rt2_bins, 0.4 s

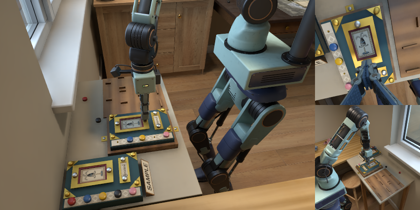R 427 129 77, 0 0 -100, -2 -100 0, 0. Base. Camera 509 729 632, -16 -75 -65, -98 21 0

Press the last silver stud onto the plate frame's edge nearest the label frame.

0 128 128 122 128 128 128 255 128 128 128
